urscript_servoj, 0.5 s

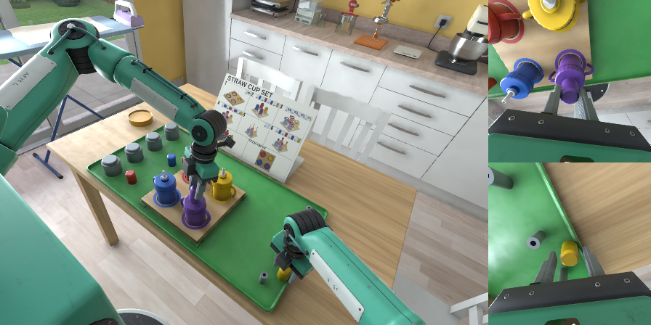R joints 96 58 -109 118 -94 76 -106, 498 -281 42, 0 0 -100, -25 -97 0, 48. L joints 113 19 -111 106 118 -78 58, 474 28 157, -17 6 -98, -34 -94 1, 30. Torso joints 512. Base. Camera 131 -329 721, 63 39 -67, 60 -80 10
servoj([1.6834, 1.0161, -1.9066, 2.0599, -1.6348, 1.3314, -1.8520]) # right
rq_move(144) # right
servoj([1.9762, 0.3359, -1.9295, 1.8521, 2.0552, -1.3565, 1.0108]) # left
rq_move(185) # left
set_torso([0.512])
set_base([0.000, 0.000, 0.0000])

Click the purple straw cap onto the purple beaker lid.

servoj([1.6823, 1.0138, -1.9063, 2.0567, -1.6333, 1.3310, -1.8533]) # right
servoj([1.9974, 0.3686, -1.9628, 1.9824, 1.8658, -1.2134, 1.1352]) # left
rq_move(217) # left
set_base([0.000, 0.000, -0.0001])
